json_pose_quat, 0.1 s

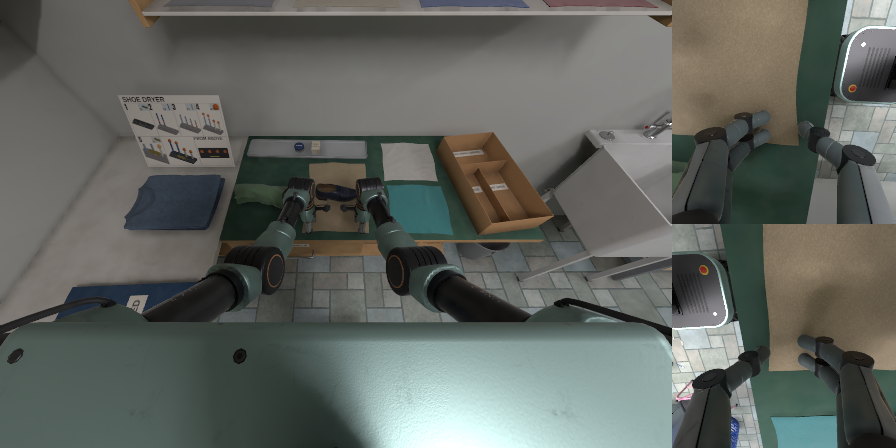R 562 -95 29, 2 3 -100, 100 0 2, 30, tips 0 -24 146, 12 23 147, -12 23 146. L 562 101 29, 1 -2 -100, -100 0 -1, 30, tips 0 24 146, 12 -23 147, -12 -23 147. Base. Head 0 60. Camera 121 0 813, 49 0 -87, 0 -100 0
{"right": {"position": [0.562, -0.095, 0.029], "rotation": [0.003, -0.706, -0.708, -0.016], "gripper": 0.030, "thumb": [0.000, -0.024, 0.146], "index": [0.012, 0.023, 0.147], "middle": [-0.012, 0.023, 0.146]}, "left": {"position": [0.562, 0.101, 0.029], "rotation": [0.004, 0.706, -0.708, 0.013], "gripper": 0.030, "thumb": [0.000, 0.024, 0.146], "index": [0.012, -0.023, 0.147], "middle": [-0.012, -0.023, 0.147]}, "base": [0.000, 0.000, 0.000], "head": [0.000, 1.052]}

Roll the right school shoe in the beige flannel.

{"right": {"position": [0.562, -0.095, 0.024], "rotation": [-0.006, -0.706, -0.708, -0.010]}, "left": {"position": [0.564, 0.101, 0.024], "rotation": [-0.005, 0.706, -0.709, 0.007]}, "head": [-0.002, 1.052]}
